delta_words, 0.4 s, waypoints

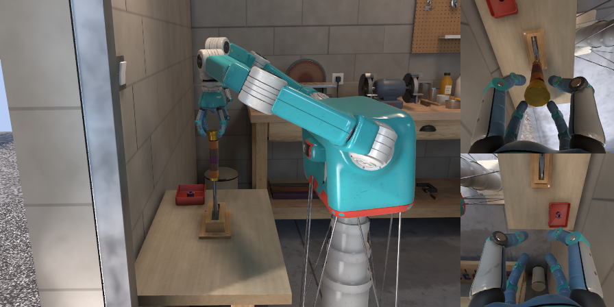R -43 243 1454, 1 100 0, -72 0 70, 44, tips 0 -28 123, 29 0 123, 0 29 123, -28 0 123. L -57 277 1223, 0 100 0, 81 0 59, 51, tips 0 32 123, 33 0 123, 0 -32 123, -32 0 123. Base. Camera 604, 0 27 96, 100 2 0

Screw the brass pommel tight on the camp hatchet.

R right 0 open 1t500500500i500500500m500500500r500500500 L right 0 ccw 55 open 1t500500500i501500500m500499500r500500500
